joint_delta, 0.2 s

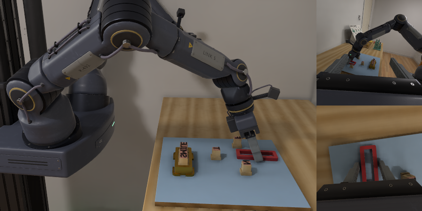R joints 11 53 31 84 -70 48 50, 623 -140 827, 37 0 -93, 2 -100 0, 51. L joints 1 15 -20 120 75 80 45, 413 118 1058, 28 -96 -7, -96 -28 8, 110. Torso joints 454. Base. Camera 477 -951 1236, -13 93 -34, 99 14 0

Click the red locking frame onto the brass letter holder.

R500500500500500500500479 B500500500
